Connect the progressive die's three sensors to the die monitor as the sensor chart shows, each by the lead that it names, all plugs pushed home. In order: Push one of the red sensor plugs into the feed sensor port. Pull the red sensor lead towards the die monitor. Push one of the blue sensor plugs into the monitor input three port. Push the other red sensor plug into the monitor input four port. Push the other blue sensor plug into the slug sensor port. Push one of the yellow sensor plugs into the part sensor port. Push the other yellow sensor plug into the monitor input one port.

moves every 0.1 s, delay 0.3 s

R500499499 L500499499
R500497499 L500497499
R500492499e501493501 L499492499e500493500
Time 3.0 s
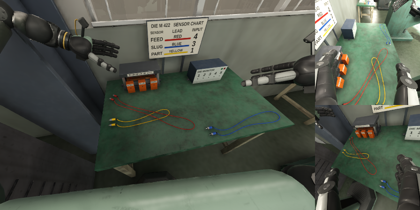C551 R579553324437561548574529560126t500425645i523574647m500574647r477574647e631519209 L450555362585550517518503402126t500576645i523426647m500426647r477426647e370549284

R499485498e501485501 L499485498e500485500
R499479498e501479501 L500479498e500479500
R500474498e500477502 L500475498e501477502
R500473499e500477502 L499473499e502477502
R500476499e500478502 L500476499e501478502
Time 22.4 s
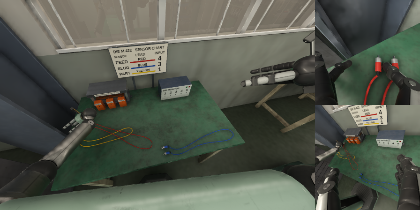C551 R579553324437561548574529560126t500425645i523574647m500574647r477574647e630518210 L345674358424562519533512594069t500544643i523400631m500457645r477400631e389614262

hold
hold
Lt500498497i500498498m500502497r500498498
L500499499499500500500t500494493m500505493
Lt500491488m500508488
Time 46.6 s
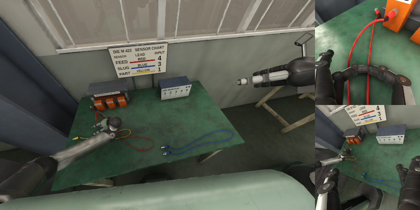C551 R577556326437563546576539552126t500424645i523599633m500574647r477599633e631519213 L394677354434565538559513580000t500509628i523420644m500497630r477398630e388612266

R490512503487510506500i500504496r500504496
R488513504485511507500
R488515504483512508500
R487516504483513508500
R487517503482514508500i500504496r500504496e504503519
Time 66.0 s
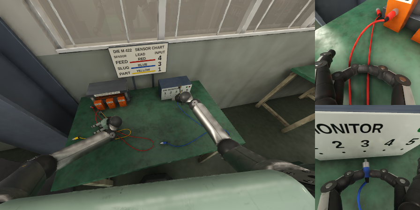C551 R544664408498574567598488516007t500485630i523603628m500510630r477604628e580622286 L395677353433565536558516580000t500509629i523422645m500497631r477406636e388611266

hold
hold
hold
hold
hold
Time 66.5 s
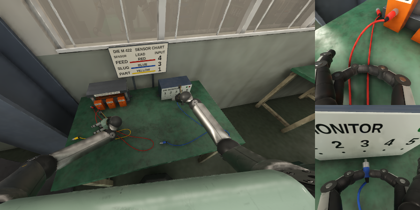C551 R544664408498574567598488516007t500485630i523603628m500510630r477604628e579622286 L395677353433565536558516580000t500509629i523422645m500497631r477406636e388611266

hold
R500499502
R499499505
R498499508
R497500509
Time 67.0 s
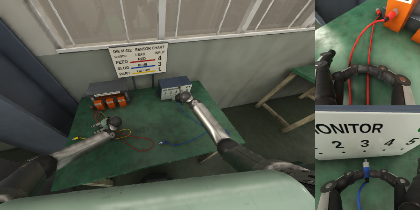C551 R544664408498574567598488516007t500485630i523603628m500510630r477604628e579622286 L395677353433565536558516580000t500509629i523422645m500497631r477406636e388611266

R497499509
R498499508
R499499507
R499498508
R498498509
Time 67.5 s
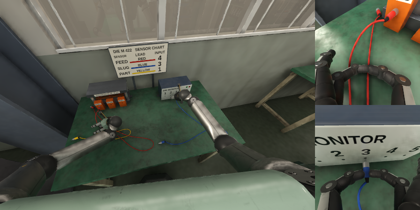C551 R542664413498574567598488516007t500485630i523603628m500510630r477604628e577620290 L395677353433565536558516580000t500509629i523422645m500497631r477406636e388611266

R498498511501500500500
R498498511e498492511
R499498509
hold
R499498507
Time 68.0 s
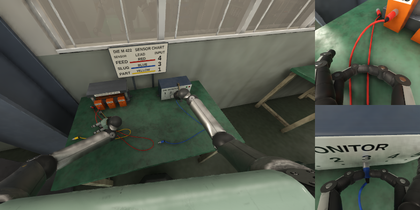C551 R542664417498574567598488517007t500485629i523603628m500511630r477604628e575619293 L394676354433565536558515580000t500509629i523422645m500497631r477407637e388611267

hold
hold
R500498505
R500498502
R501498499
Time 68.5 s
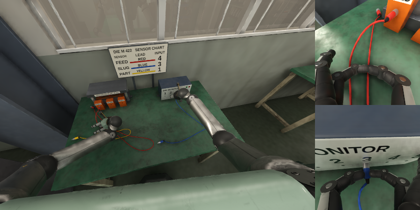C551 R542664417498574567598487517007t500485629i523603628m500511630r477604628e575618295 L394677354433565536558515580000t500509629i523422645m500497631r477407637e388612267

R501498497
hold
hold
hold
hold
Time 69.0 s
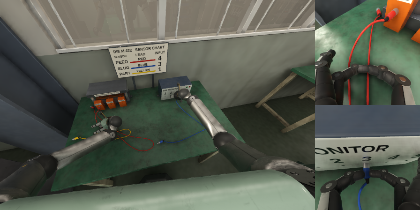C551 R542664415498574567598488517007t500485629i523603628m500510631r477604628e576618292 L395677353433565535558516580000t500509629i523422645m500497631r477406636e388611266

hold
hold
hold
hold
hold
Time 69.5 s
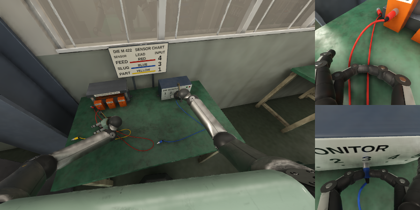C551 R542664415498574567598488517007t500485629i523603628m500510631r477604628e576618292 L395677353433565536558516580000t500509629i523422645m500497631r477406636e388611266

hold
hold
hold
hold
hold
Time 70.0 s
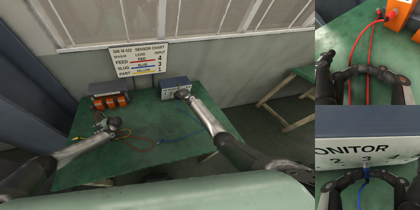C551 R542664415498574567598488517007t500485630i523603628m500510631r477604628e576618292 L395677353433565536558516580000t500509629i523422645m500497631r477406636e388611266

Li500488494r500494496
Li500481489r500490492
Li500482488r500488490
Li500484488r500489489
Lr500496496
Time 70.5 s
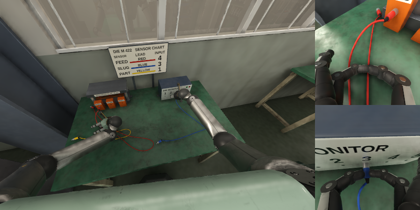C551 R542664415498574567598488517007t500485630i523603628m500510631r477604628e576618292 L395677353433565536558516580000t500509629i523416642m500497631r477404635e388611266

hold
Lr500502502
Lr500502502
Lr500502502
hold
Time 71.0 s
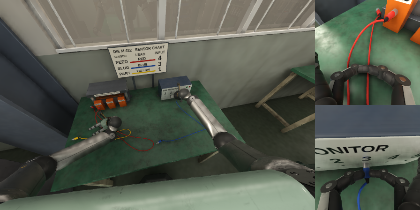C551 R542664415498574567598488517007t500485630i523603628m500510631r477604628e576618292 L395677353434565537558514580000t500509629i523397629m500497631r477394626e388611265

hold
L502500497500502500500
L505499495499505500500
L509498492499508501500
L512497489498512502500
L515495487498515502500
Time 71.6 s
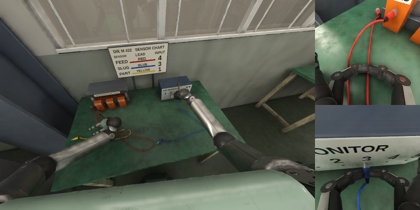C551 R542664415498574567598488516007t500485630i523603628m500510631r477604628e576618292 L395677353434565538559513579000t500509629i523397628m500497631r477396628e388611264

L517495486498517502500
L519495486498518501500
L521495485498518501500
L524496485499518501500
L528496486499518501500e491490499
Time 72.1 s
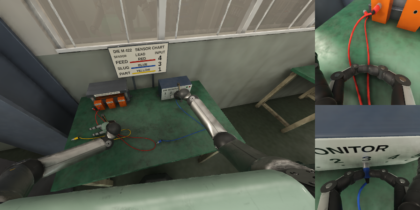C551 R542664415498574567598488516007t500485630i523603628m500510631r477604628e576618292 L402676348443565551576518563000t500509629i523397628m500497631r477396628e381607261

L532497487499517501500
L535497489500516500500
L537499493500515500500
L538499497500514500500
L539499501500513500500e509505510
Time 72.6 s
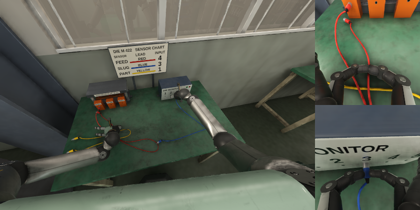C551 R542664415498574567598488516007t500485629i523603628m500510631r477604628e576618292 L417674342462566565592521533000t500509629i523397628m500497631r477396628e376602259

L539500503500512500500e511506512
L539499505501511500500e514508511
L539500505500509500500e515509510
L538500507500507500500e518510512
L538501508500506500500e521511513
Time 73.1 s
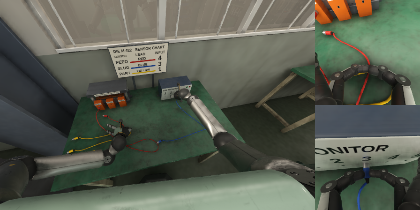C551 R542664415498574567598488516007t500485629i523603628m500510631r477604628e576618292 L437674342480566573597521508000t500509629i523397628m500497631r477396628e380604264

L538502509e525512514
L537502510e529513515
L534502509e528512513
L529501508
L520500505
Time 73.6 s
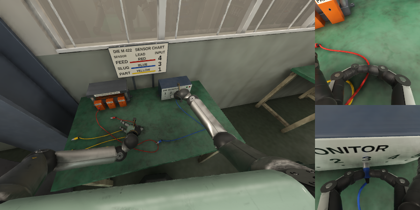C551 R542664415498574567598488516007t500485630i523603628m500510631r477604628e576618292 L458675346489566574598521496000t500509629i523397628m500497631r477396628e391610272

L512500503
L505500500501501500500
L502499499
hold
hold
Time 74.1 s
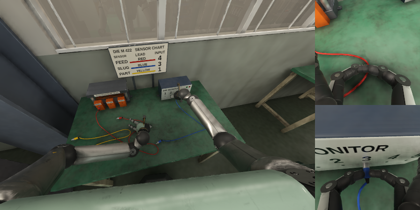C551 R542664415498574567598488517007t500485630i523603628m500510631r477604628e576618292 L471676350489566574598521496000t500509629i523397628m500497631r477396628e403614277

L500499498
L502499498
L505498498
L511497498
L520497497
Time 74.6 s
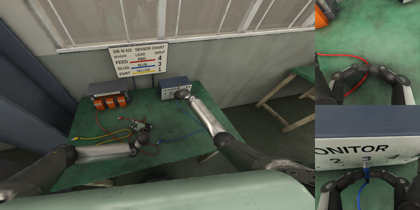C551 R542664415498574567598488517007t500485630i523603628m500510631r477604628e576618292 L472677351489565575598521496000t500509629i523397628m500497631r477396628e403614277

L528497496500499499500
L533498496e529502514
L535499496500500500500
L532499497
L526500496
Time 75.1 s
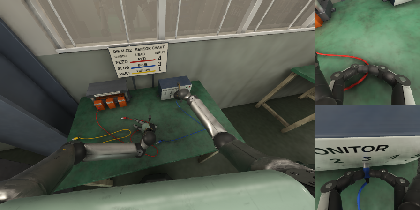C551 R542664415498574567598488517007t500485630i523603628m500510631r477604628e576618292 L482676350489566575598520496000t500509629i523397628m500497631r477396628e410615281

L517500497
L510500498
hold
hold
hold
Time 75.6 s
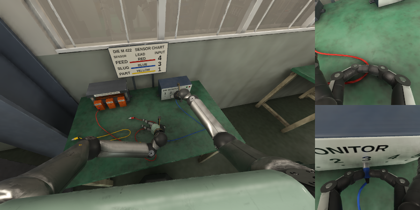C551 R542664415498574567598488517007t500485630i523603628m500510631r477604628e576618292 L496676349489566575598521496000t500509629i523397628m500497631r477396628e424615286

Lt500500501i500501501m500506494r500501501
Lt500504500m500490500
Lt500508500m500485499
Lt500511501m500484500
Lt500511500m500488501
Lt500511501m500491501
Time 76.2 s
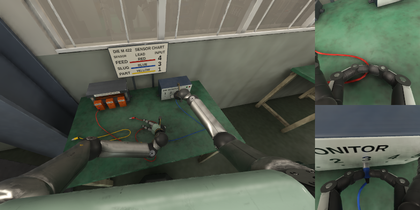C551 R542664415498574567598488517007t500485630i523603628m500510631r477604628e576618292 L497676349489566575598520496000t500510629i523397629m500496630r477397629e425616286

hold
Lt500505500
hold
hold
Lt500502500
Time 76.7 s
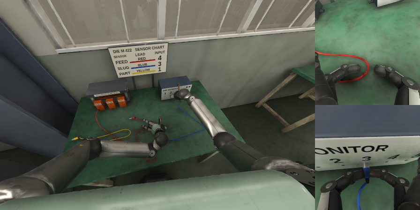C551 R542664415498574567598488517007t500485630i523603628m500510631r477604628e576618292 L497676349489566575598520496028t500523629i523398629m500477631r477397629e425616286

hold
L500498498
L500494498
L500487499
L500479499t500499500
L499477499
L499480499
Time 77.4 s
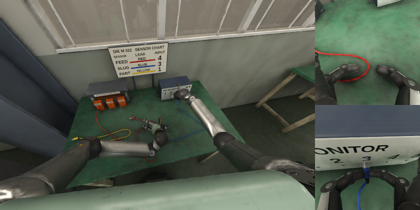C551 R542664415498574567598488517007t500485630i523603628m500510631r477604628e576618292 L497676349489566575598520496032t500526629i523398629m500476631r477397629e425615286

L500485499
L500492498
hold
hold
Rt500517488m500475481 L495496498
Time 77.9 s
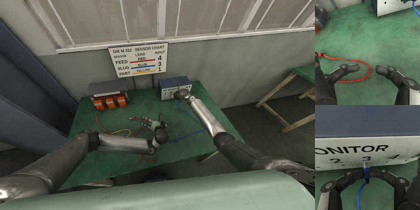C551 R542664415498574567598488517007t500485630i523603628m500510631r477604628e576618292 L497666349490566575598520496032t500526629i523398629m500476631r477397629e423609293

R501498497t500508495m500488493 L489493496
R501496497t500499500m500499500 L479489494500499499500
R500493497m500501500 L470485493
R499487495t500499500 L463481491500499499500
R500483493t500499500m500502500 L459479490500498499500
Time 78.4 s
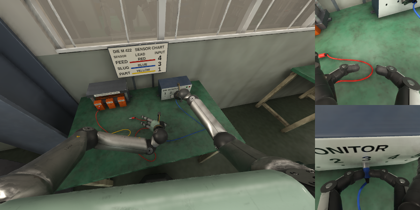C551 R542664415498574567598488517007t500485630i523603628m500510631r477604628e576618292 L495664349489566575598520496031t500525629i523398629m500476631r477397629e421607294

R502478488500499500500t500497500m500505500 L456479490500498499500
R506475481500497500500t500495499i500500501m500507499r500499501 L455480490500498499500
R512476472500493500500t500492500m500510500e510510480 L455481489500498499500
R519479465501490501500t500491500m500510500e511512473 L455482489500498499500e455486476
R525483460502488501500t500494500i500499501e510513469 L456483489500498499500
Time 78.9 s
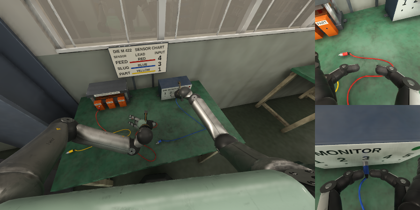C551 R542657412498574567598488517010t500484630i523603628m500512631r477604628e577620289 L475654345489566575598518498031t500525629i523398629m500476631r477397629e403593297

R527488459501487501500e509511471 L458485489500498499500
R523494468501489500500 L468490491500499499500
R515498478500492500500 L478494494500499499500
R511499484500494501500 L485496496e488520462
R511498485500495501500 L486495498501499499500e491522457
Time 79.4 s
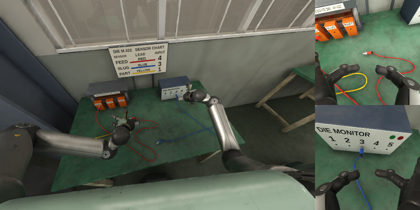C551 R553647394485572568593487534031t500475629i523603629m500524631r477603629e583626274 L450645340489566574599515501031t500525629i523398629m500476631r477397629e380586284

R511498483500494501500 L485495497e494526449
R511498483500494501500 L484495495e497526445
R511499484500495500500 L484495495e501524445
R511499485500495500500 L484495496501499499500e506522446
R510500484500494501500 L484495498e511521448
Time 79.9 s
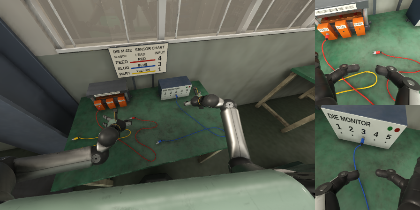C551 R560646383476571566588488545032t500474629i523603629m500524631r477603629e588627267 L440642338488567573599514503031t500525629i523398629m500476631r477397629e373599258

R511500484501494501500e517495488 L483495497501499499500e516520451
R511500484501495500500e522492487 L482496496e521521455
R512500482500494500500e525489485 L481495496501499500500e531524456
R514502479500493501500e528487482 L477494496501499500500e542527458
R516503478501492501500e526487479 L474495496501499499500e546526466
